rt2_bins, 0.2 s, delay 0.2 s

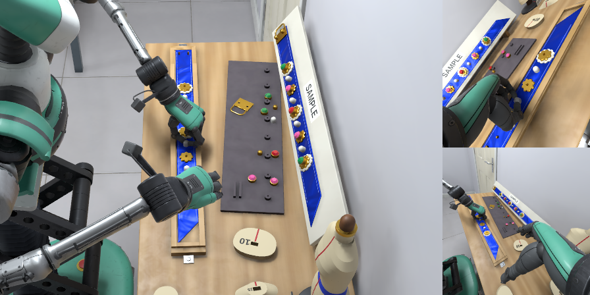R 389 -242 278, -21 37 -91, 80 60 6, 96, tips 15 -12 123, 21 106 124, 4 106 125, -13 107 122, -28 104 102. L 405 154 18, 0 0 -100, -87 50 0, 3, tips 18 -34 106, 18 -58 108, 7 -45 63, -10 -43 56, -22 -41 51. Base. Camera 393 -1116 1305, 6 70 -71, 100 -6 2

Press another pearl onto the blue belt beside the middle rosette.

0 128 128 128 128 128 128 0 128 128 128 128 128 128 128 128 128 128 128 128 128 128 128 128 128 127 128 128 128 255 128 128 128 128 128 128 128 128 128 128 128 128 128 128 128 128 128 128
